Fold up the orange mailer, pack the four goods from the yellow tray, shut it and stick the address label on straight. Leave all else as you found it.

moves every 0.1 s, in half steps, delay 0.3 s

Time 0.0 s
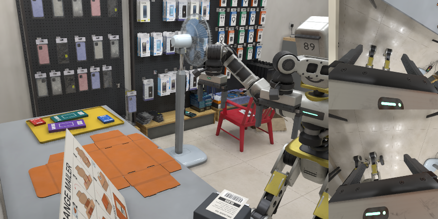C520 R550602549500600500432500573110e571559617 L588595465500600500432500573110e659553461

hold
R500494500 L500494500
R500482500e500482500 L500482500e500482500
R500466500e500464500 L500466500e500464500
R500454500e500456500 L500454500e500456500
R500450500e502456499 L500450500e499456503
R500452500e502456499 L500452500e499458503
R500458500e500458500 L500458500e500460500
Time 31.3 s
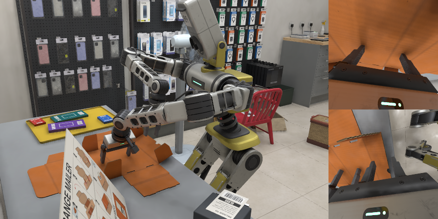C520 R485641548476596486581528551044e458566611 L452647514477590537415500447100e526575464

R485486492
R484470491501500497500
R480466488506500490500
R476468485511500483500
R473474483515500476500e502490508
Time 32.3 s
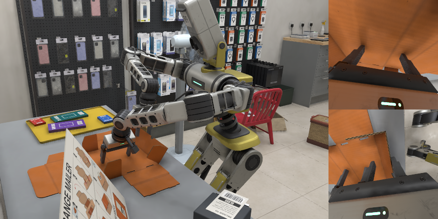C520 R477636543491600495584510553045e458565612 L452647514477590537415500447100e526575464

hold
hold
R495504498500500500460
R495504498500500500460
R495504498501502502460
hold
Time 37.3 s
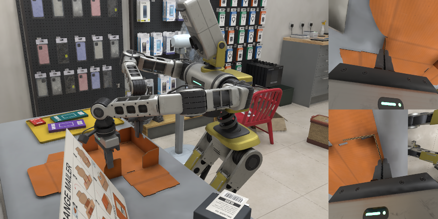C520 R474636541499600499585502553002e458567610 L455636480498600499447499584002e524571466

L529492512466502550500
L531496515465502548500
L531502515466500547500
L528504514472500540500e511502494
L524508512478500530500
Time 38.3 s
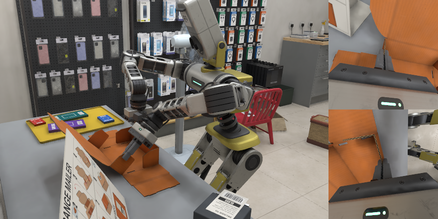C520 R474636541499600499584502554002e458568610 L464632485442572463447500585002e541566456

L477514483528500451500
L482512487522500461500
L492508493509500479500
hold
hold
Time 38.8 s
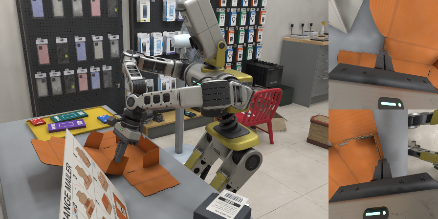C520 R474636541499600499584501554002e458568610 L458633482474595484447499585002e536564460

hold
L502504499501502497540
L502504499501502497540
L500504500499500498540
R501526502 L497502499499500498540
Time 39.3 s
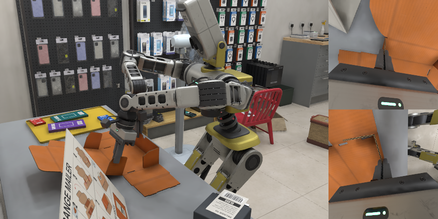C520 R474636541499600499584501554002e458568610 L458633482474595484447500585004e535564460

L497502499499500498540
L499502498500500500527
hold
hold
L497502499504488498500
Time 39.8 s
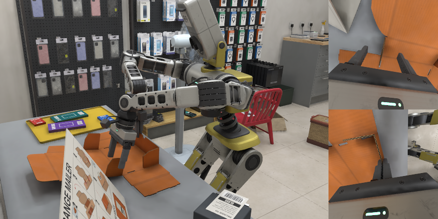C520 R474636541499600499584502554002e458568610 L458633482475595484447500585100e535564460

L497502499509460495500
L500502500513438495500
L500502500513430495500e479494516
L499502498513430495500
L499500498515430494500
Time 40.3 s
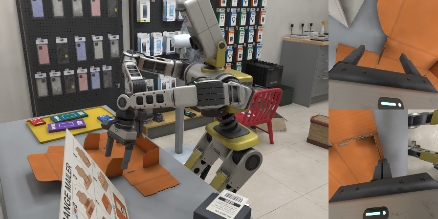C520 R474636541499600499584502554002e458568610 L458633482481597483427497568100e533564462

L499502498515430494500
L499500498513432495500
L500502500513432495500
L499502498515430494500e493498508
L499502498515430494500
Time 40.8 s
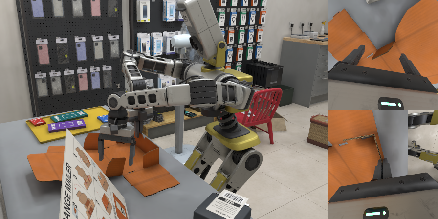C520 R474636541499600499584502554002e458567610 L459633482495599489400496509100e528564465

L499500498513430495500
L502512499512444496500
L502534499506472499500
L504540503
L511522508500500500500
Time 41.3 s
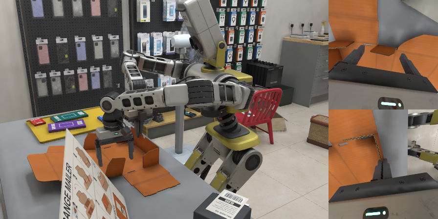C520 R474636541499600499584502554002e458568610 L459633482503600501414504449100e526565466

L517496511
L521480514
L524474515
L527476517
L531482520
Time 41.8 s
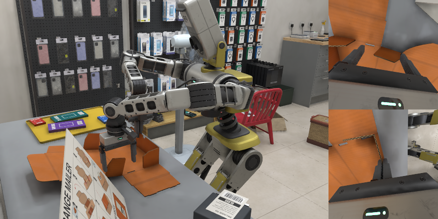C520 R474636541499600499584502554002e458568610 L463636484503600502416503446101e529566464

L535488522
L537496523
L538502525
L540508524
L541514526
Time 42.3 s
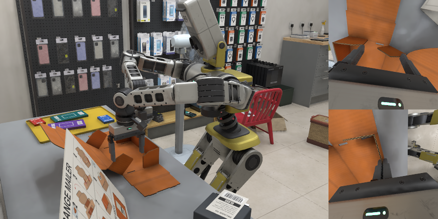C520 R474636541499600499584502554002e458568610 L470630489501600501416501446101e535561461

L534518521e509498495
L519518510
hold
hold
L502514499503500494460
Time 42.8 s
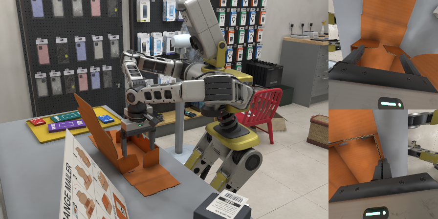C520 R474636541498600499584502554002e458567610 L478630494501600501416501446100e539560459

L502514499503500494460
L500510500502500495475
hold
L500506500
L501512502502500499500
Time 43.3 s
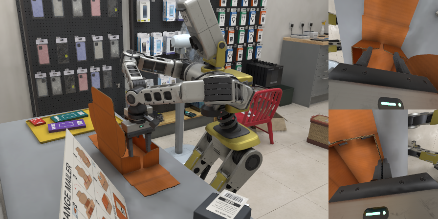C520 R474636541499600499584502554002e458567610 L479631494503600501416503446058e539560459

L504520503501500502500
L503528501499502503500
L502532499499502503500
L502532499
L504532500499500498500
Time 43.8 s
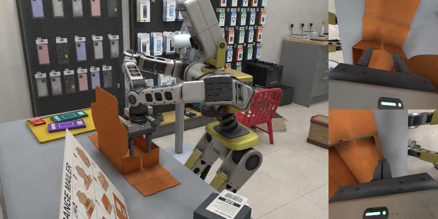C520 R474636541498600499584502554002e458567610 L479632495500600501416500446057e539560459

hold
hold
R502526504501502497510
hold
hold
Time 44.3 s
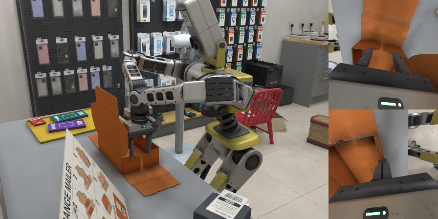C520 R474636541499600499584502554002e458568610 L479632495498600500416499446057e540560459

R499502498500500500500 L504532500
R499496498
R497466499
R494430501
R475426518
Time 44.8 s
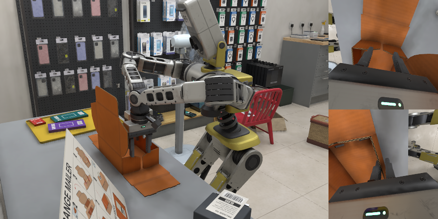C520 R474639541500600499585501553012e458569610 L479632495498600500416498446056e540560459

R455446538502498499500
R436472555502476499500
R426492565502450499500
R421504569502438499500
R419508569502434499500e501514570
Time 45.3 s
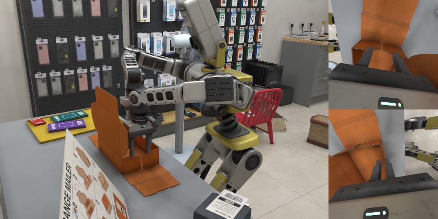C520 R466624549500600500581501559012e458563620 L479632495498600500416498446056e540560459

R420514566503434501500
R420522563501434502500
R421532560502434499500
R422538558502434499500
R425542551503434501500
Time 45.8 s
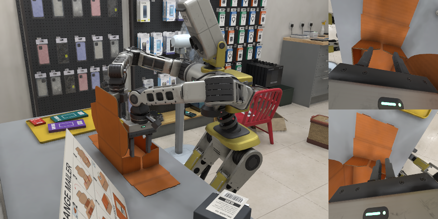C520 R445626567500600500534500594012e458569638 L479632495498600500416498446056e540560459

R430544547501434502500
R444550535500434500500
R461554521502436499500
R477552508503446501500
R489548501501460502500
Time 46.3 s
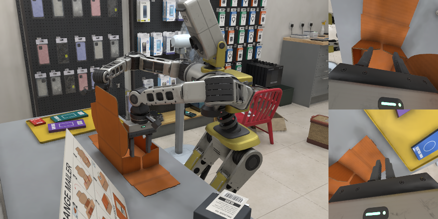C520 R426638581500600501474499596012e458577645 L479632495498600499416498446056e540560459

R496538497500478500500e499510498
R498528496e500504496
R503516489 Le494512501
R508506482
R509502484
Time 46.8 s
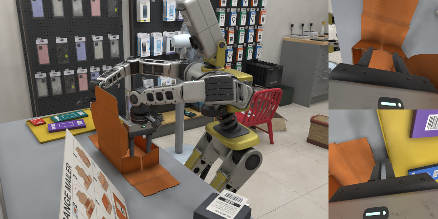C520 R423648582499600501446499584012e457581643 L479632495498600499416498446056e540560459

R505504493500500500500 L504532500
hold
R503504494
hold
R503500494
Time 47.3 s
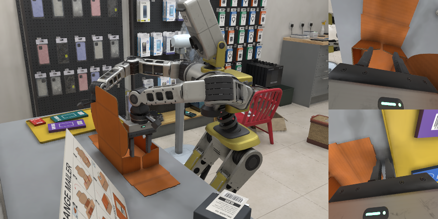C520 R424649580498600502446498584011e457580642 L479632495498600499416498446056e540560459

R502496492
R502488492
R504482491
R505474488
R508466485
R511462478
R515460474
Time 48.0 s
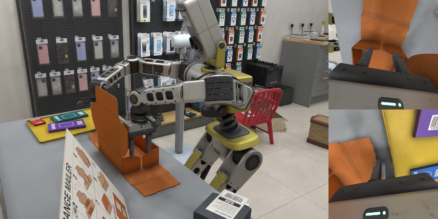C520 R424645580498600502446497584011e457579642 L479632495498600499416498446056e540560459

R519464467
R521468464
R524476460
R525484457496500497500
R522500461479500486500
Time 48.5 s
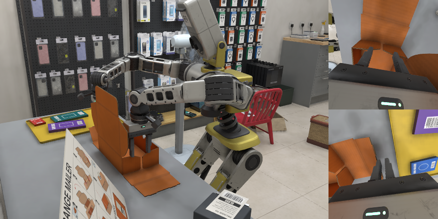C520 R428634574499600502446498584011e457574639 L479632495498600499416498446056e540560459

R519520467461498473500
R511542478451498467500
R507560487453500468500
R502564492464502476500
R501548493476500485500
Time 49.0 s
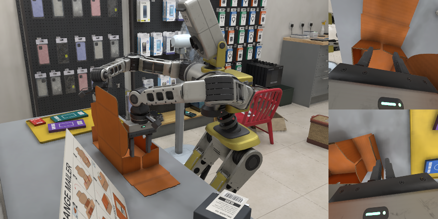C520 R433634567514597478447526581012e457579643 L479632495498600500416498446056e540560459

R503520489486500491500
R509486486
R512466480496500497500
R515460476496500497500
R516460471
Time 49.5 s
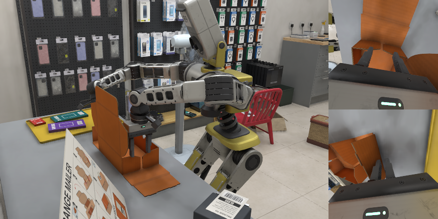C520 R434642565526588459452548573012e459588647 L479632495498600499416498446056e540560459

R519460467499500498500
R521464464
R521468464
R514482475
hold
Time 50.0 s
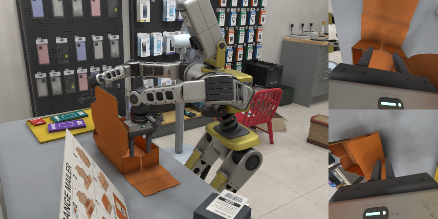C520 R439631557527586457453550572012e458585644 L479632495498600500416498446056e540560459

hold
R499502498
R499502498500500500532
R500508491497500506500e499496503
R502514483492500511500e501498506
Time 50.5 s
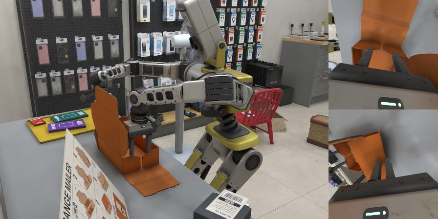C520 R441629555527586457453550573012e457584643 L479632495498600500416498446056e540560459

R511510469491500514500
R520502457491500516500
R526502447495500521500
R530508445500502525500
R519518458508506536500
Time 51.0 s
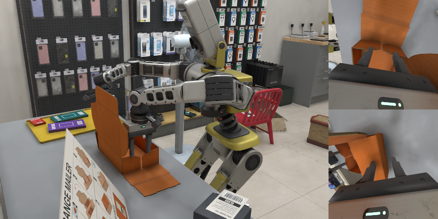C520 R443630549518586452448550569044e457583643 L479632495498600500416498446056e540560459

R502526478518512550500
R490536490519516553500
R485540497518518551500
R476540511517520545500
R472538524517520541500
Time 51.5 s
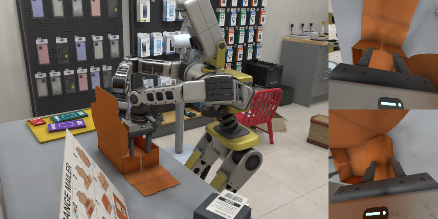C520 R447634541481590460440522577044e456577634 L479632495498600500416498446056e540560459

R470528529518518529500
R474518528519516519500
R479522520515512510500
R484530513
R490534510
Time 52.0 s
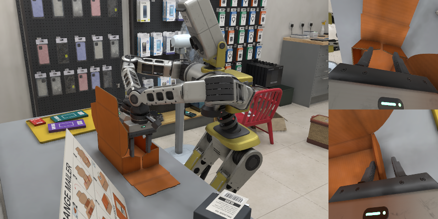C520 R442641545448583479450491586045e455576625 L479632495498600500416498446056e540560459

R490530507 L506528499
R491534509 L505504497
R490536507 L504476498
R490532507 L500472500
hold
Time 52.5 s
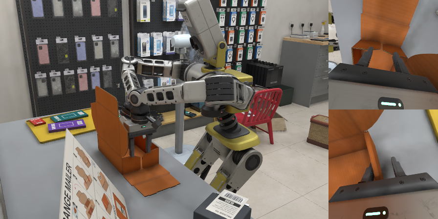C520 R442645546448583481452490587044e455577623 L479631495499600500416499446058e540560459

L497500499
R491528505502500504500
hold
L498500496500500500460
L509490484500500500460
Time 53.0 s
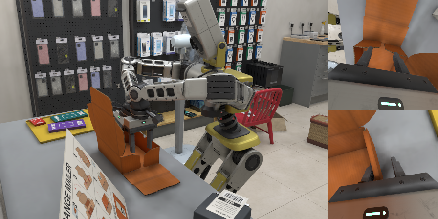C520 R442645546449584481452490587044e455578624 L480628495500600500416500446058e541559459

L526480468502500499471
L536488453502506499500
L542504443499514498500e559510475
L545518440499534498500e557520476
L544524438499558498500e560526477
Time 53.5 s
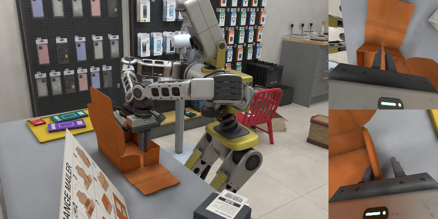C520 R442645546449584482452490587044e455578624 L486625487499600501414500449012e548559455

L542532434499570498500
L540532435499572498500
L537534437501572497500
L531534440499572498500
L526538447499572498500
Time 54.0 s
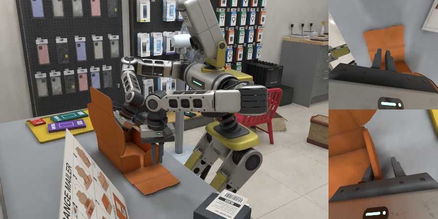C520 R442645546449584482452490587044e455578623 L499632470500600500400500502012e565567449

L519542458499572498500e521516498
L507544471499572498500
L497542481499570498500
L493540490499562498500
L493534495499550498500
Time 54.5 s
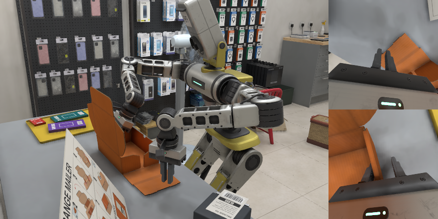C520 R442645546449584482452490587044e455578624 L504641459501600499419501558012e573573448

L495526498500530500500
L496518500
L493512508
L488506516
L488504516e488508499
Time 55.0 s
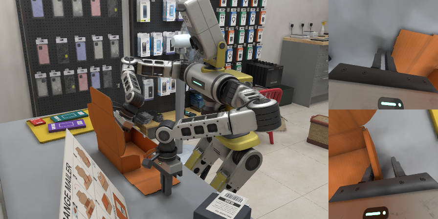C520 R442645546449584482452490587044e455578624 L503649458501600499446501584012e571575448

hold
hold
hold
hold
L494500506
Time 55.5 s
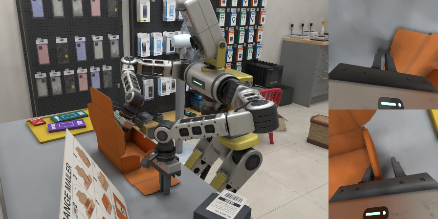C520 R442645546449584482452490587044e455577623 L502649460501600498446502584011e570576448

L494494506
L494488506
L492480506
L491472509
L490466515
L485462519
L481462524
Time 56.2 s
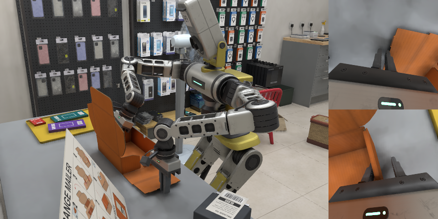C520 R442645546449584482452490587044e455577623 L502646460501600498445502584011e570575448

L478464530
L477468533
L474474537
L474484537505500502500
L475500534523500513500e504502500
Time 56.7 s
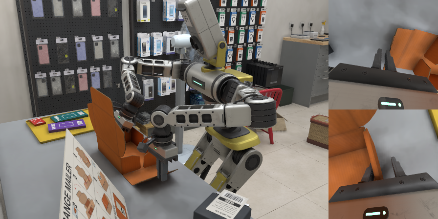C520 R442645546449584482452490587044e455577623 L499636465501600498446502584011e566572448

L478518527541500526500
L487534518548500531500
L492546511547500529500
L494552506535498522500
L493548504522498515500
